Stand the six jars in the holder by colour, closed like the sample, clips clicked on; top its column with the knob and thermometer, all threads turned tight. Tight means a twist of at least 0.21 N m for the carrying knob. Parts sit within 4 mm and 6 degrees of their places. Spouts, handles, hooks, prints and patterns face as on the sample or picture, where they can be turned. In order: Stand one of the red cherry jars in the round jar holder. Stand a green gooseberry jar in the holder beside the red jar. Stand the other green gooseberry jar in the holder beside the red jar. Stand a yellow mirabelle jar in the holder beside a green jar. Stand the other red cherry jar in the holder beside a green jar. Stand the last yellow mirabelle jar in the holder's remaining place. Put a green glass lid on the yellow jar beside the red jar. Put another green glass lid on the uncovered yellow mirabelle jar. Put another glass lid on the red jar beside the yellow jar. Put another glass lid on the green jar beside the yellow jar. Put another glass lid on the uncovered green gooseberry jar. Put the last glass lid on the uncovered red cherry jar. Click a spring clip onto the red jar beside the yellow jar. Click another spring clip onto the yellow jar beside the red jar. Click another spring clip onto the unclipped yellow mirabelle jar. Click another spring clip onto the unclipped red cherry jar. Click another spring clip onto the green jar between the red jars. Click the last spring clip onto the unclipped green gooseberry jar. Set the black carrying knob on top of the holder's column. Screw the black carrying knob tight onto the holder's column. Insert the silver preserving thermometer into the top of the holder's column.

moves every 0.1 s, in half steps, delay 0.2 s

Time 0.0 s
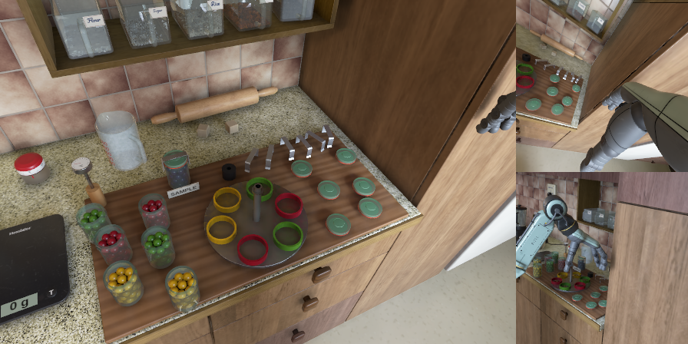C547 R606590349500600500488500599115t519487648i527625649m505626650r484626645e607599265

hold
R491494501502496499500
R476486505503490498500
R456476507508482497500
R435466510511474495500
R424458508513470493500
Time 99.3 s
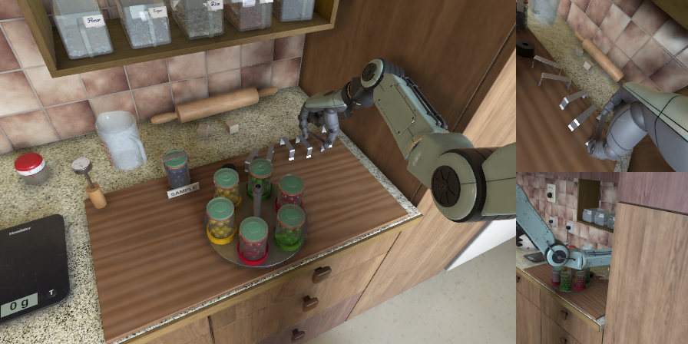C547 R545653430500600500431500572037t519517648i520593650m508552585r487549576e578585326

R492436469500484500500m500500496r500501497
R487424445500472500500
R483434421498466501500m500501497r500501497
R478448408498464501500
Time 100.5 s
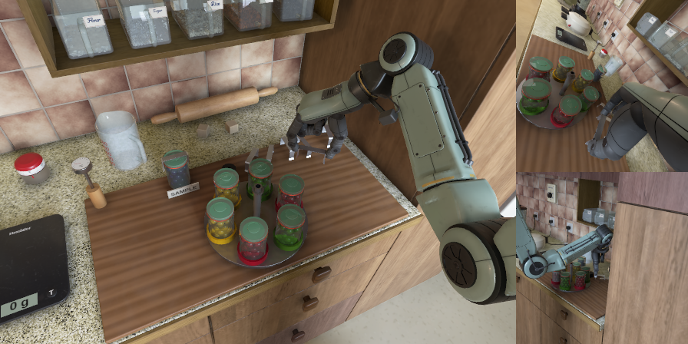C547 R533626385500600502402500522038t520517648i520593650m508554576r487551567e578597303

R437476410497464500500
R433478410498464501500
R431482412498464501500
R431490414497464500500
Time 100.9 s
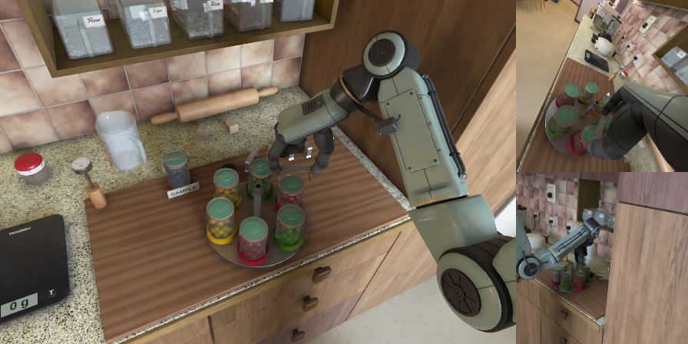C547 R521621365500600501400500495038t520517648i520593650m508554576r487551567e575599297

R437510423497466500500
R446532435497470502500
R468540459497478502500
R487536482498486501500
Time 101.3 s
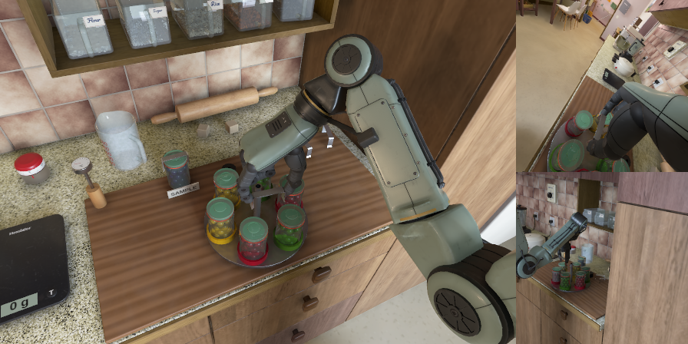C547 R506619347501600501405501470038t520517648i520593650m508554576r487551567e571599293

R496524495498492501500
hold
hold
R500500500
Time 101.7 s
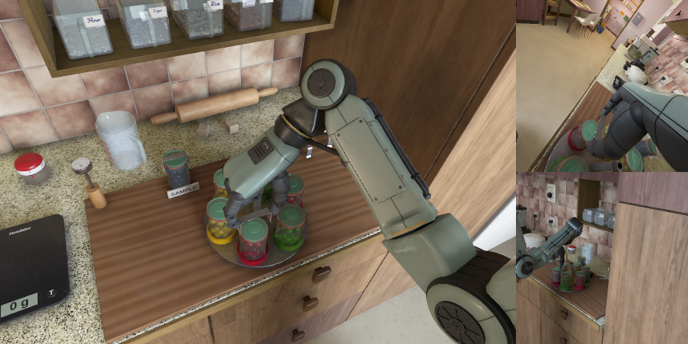C547 R502626341500600500409500458038t520517648i520593650m508554576r487551567e571599291

hold
hold
R500514500t503538491i505463490
R497530500t504541490i506460489
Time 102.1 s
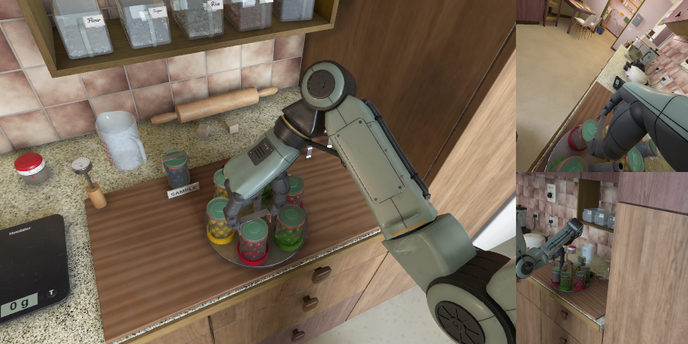C547 R502627341500600500409500458038t520517648i520593650m508554576r487551567e571599291

R497538500t504542489i506459488
R499536498
R500534500t504543489
R500532500
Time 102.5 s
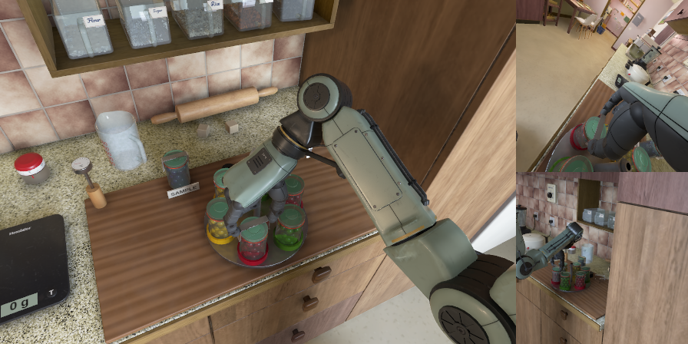C547 R501633341500600500409500458037t520517649i521593650m508554576r487551567e571600290

R502536499t504542489
R500544500
R500544500
hold
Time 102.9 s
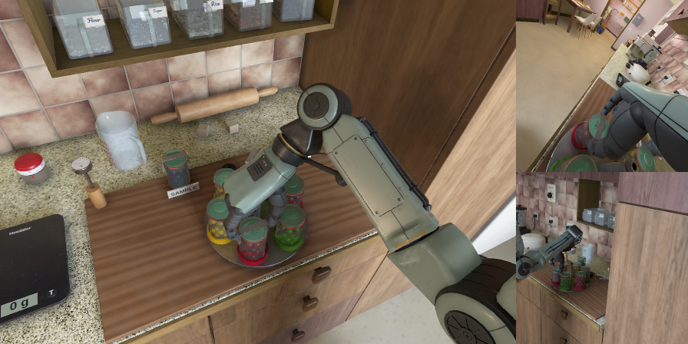C547 R501636341499600501409499458037t520517648i520593650m508554576r487551567e572600289

R500528500
R501518502496500498500
R501516502
hold
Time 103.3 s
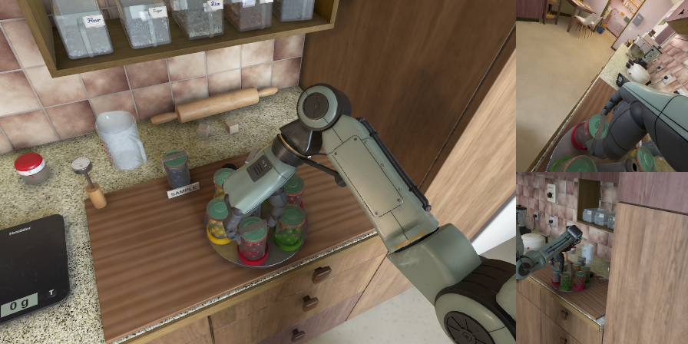C547 R501636341499600501409499458038t520517648i520592650m508554576r487551567e572600289

hold
R502508499t501522497i502479496
R502500499t501500500i500499500
R500500500t500499500i500501500
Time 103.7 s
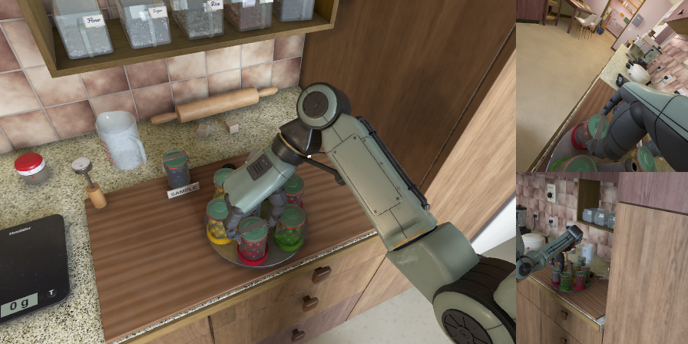C547 R501636341499600500409499458038t520517648i521592650m508554576r487551567e572600289

R500496500
R502488499t500501500i501500500
R502480499t500500499i500501500
R500476500t500496500i500504500m500500501r500500501
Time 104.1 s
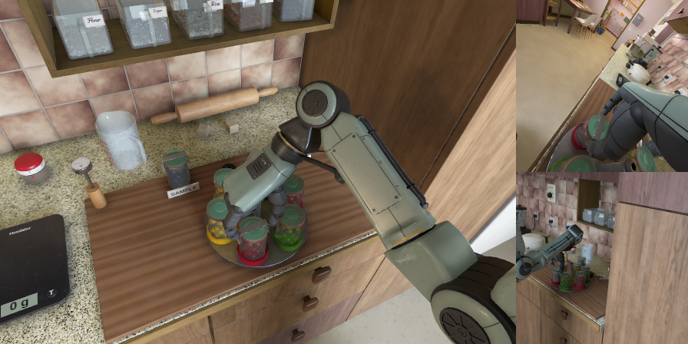C547 R501635341500600499409499458042t520514648i520594650m508554576r487551567e572600289

R498480501t500497500i499505500m500499506r500498506
R498488501t499499500i499503500m500498509
Rt500501500m500498509r500499506
Rm500500507r500499507
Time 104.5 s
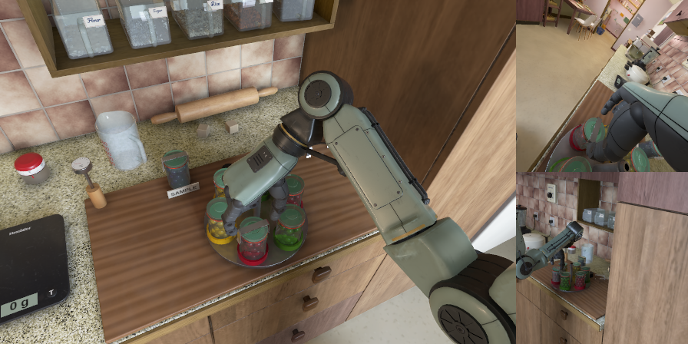C547 R501630341500600499409499458045t520511648i520599650m508553580r487550571e571600290

hold
R500498500t500499500i500502500
R501482502500502500500t500496500i500505500m500500501r500500502
R503464508500504500500t500494500i500507500r500500501
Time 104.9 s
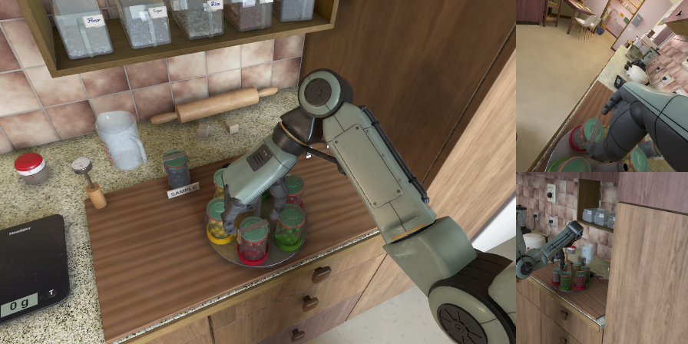C547 R501630341500600499409499458044t520512648i520599650m508553588r487548578e571600290

R512454526500516500500m500500501
R520454545500528500500
R526472560500534500500
R529494568500536500500
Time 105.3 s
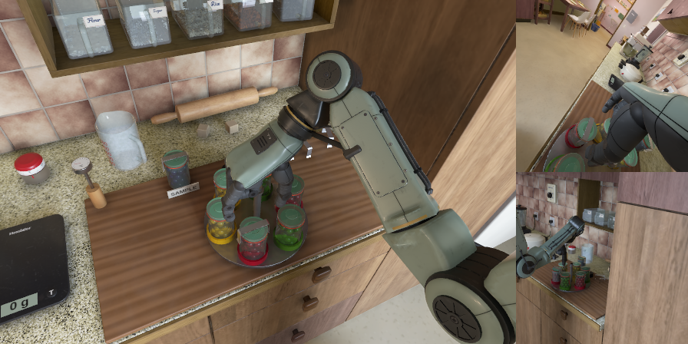C547 R503622345499600499406499466053t520507648i520606650m508553589r487548580e571599292

R530510569500536500500
R530518569502536499500
R529522571502536499500
R528524569502536499500
